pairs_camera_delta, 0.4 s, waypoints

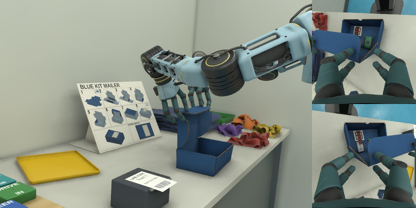R 186 12 1308, 0 92 -39, -55 -32 -77, 44, tips 19 -30 131, 19 30 131, -19 30 131, -19 -30 131. L 83 35 1113, 41 83 37, -29 50 -81, 43, tips 18 30 132, 19 -30 131, -19 -30 131, -19 30 131. Base. Camera 392, 6 -99 -15

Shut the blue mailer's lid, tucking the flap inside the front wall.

R: position x=-9 y=+14 z=-21 rotation rx=-4.6 ry=+1.4 rz=+4.1 grip=+1 thumb thumb_x=+0 thumb_y=+0 thumb_z=+0 index index_x=+0 index_y=+0 index_z=+0 middle middle_x=+0 middle_y=+0 middle_z=+0 ring ring_x=+0 ring_y=+0 ring_z=+0 | L: position x=+13 y=+11 z=+21 rotation rx=+5.4 ry=-1.9 rz=-1.8 grip=-1 index index_x=+0 index_y=+0 index_z=+0 middle middle_x=+0 middle_y=+0 middle_z=+0 ring ring_x=+0 ring_y=+0 ring_z=+0 | base forward=+0 left=+1 turn_left=-0.1
